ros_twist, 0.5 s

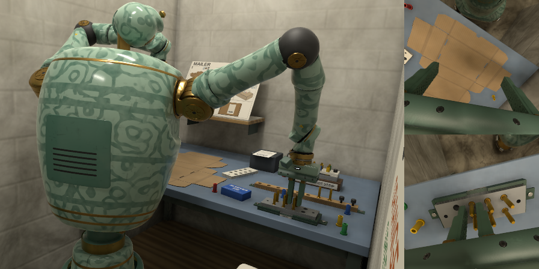R 151 -546 852, 0 1 -100, 31 95 1, 17. L 349 -15 1093, 0 0 -100, 0 100 0, 110. Base. Camera -804 -456 1203, 96 21 -18, 23 -97 7

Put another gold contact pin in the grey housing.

right_twist: {linear: {x: 0.051, y: -0.028, z: 0.059}, angular: {x: 0.00, y: 0.00, z: 0.00}}
right_gripper: {position: 0.020}
left_twist: {linear: {x: 0.000, y: 0.000, z: 0.000}, angular: {x: 0.00, y: 0.00, z: 0.00}}
left_gripper: {position: 0.110}
cmd_vel: {linear: {x: 0.000, y: 0.000}, angular: {z: 0.000}}
